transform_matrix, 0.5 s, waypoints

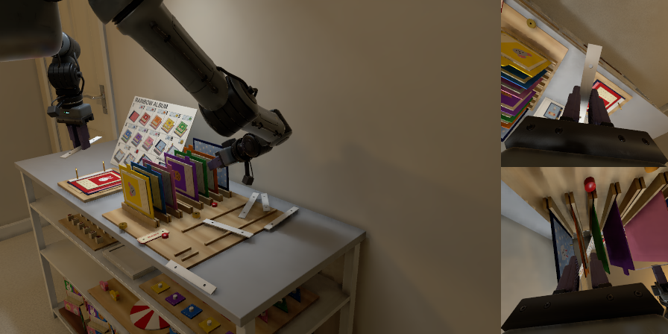R 564 -197 136, 35 79 -50, -91 41 0, 23. L 406 171 213, 11 0 -99, 0 100 0, 19. Base. Camera -519 -706 555, 88 32 -34, 34 -94 -1
right matrix: -0.206 -0.913 0.352 0.564 -0.457 0.408 0.791 -0.197 -0.865 0.002 -0.501 0.136; gripper: 0.023
left matrix: -0.994 -0.004 0.107 0.406 -0.004 1.000 0.000 0.171 -0.107 -0.001 -0.994 0.213; gripper: 0.019
base: 0.000 0.000 0.000

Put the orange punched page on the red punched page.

right matrix: -0.199 -0.918 0.344 0.573 -0.458 0.398 0.795 -0.177 -0.866 0.000 -0.500 0.124
left matrix: -0.994 -0.004 0.106 0.406 -0.004 1.000 -0.001 0.171 -0.106 -0.001 -0.994 0.213; gripper: 0.014
